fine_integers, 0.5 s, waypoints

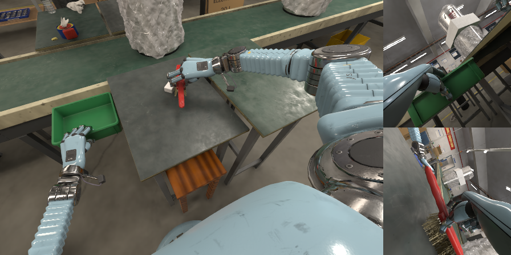R 635 -249 844, 51 8 -85, 25 94 24, 32, tips 18 66 127, 26 115 128, 6 114 128, -10 65 57, -22 62 50. L 628 172 721, 55 -19 -81, -79 18 -58, 0, tips 17 -79 124, 25 -97 128, 6 -95 126, -11 -93 122, -28 -97 106. Camera 123 -34 1299, 51 -27 -82, -46 -89 0
63539,-24920,84444,4210,25786,2279,3151,1773,6622,12740,2566,11453,12763,634,11394,12766,-971,6505,5713,-2204,6218,5046,62813,17150,72133,-16658,21342,-7279,27,1667,-7910,12431,2523,-9712,12755,644,-9461,12602,-1094,-9335,12239,-2760,-9681,10594

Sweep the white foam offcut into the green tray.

64797,-15279,84616,3846,25814,2311,1667,1674,8124,12440,2413,10001,12467,594,10015,12307,-992,6541,5706,-2144,6217,5025,62796,17021,72234,-16613,21267,-7342,0,1667,-8846,12134,2305,-8706,12328,619,-9322,12506,-1095,-9379,12233,-2666,-9431,10452
